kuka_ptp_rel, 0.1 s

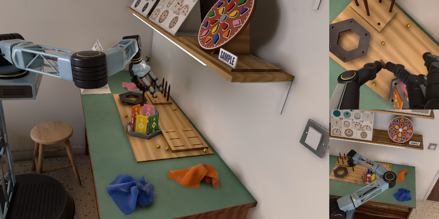R joints 53 85 92 120 81 -73 -61, 703 81 167, 32 16 -93, 63 -77 9, 6, tips 0 -17 175, 30 97 176, 0 13 177, -30 99 175. Torso joints 562. Base. Camera 356 -1284 748, 30 84 -45, 95 -28 12

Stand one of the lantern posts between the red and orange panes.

PTP_REL {A1 3.22, A2 0.36, A3 0.53, A4 1.85, A5 1.32, A6 0.47, A7 -3.79}
GRIP(0.0)
SET_thumb({thumb_x 0.0, thumb_y 1.2, thumb_z -0.1})
SET_middle({middle_x 0.0, middle_y -1.1, middle_z 0.0})
SET_ring({ring_x 0.0, ring_y -2.1, ring_z 0.9})
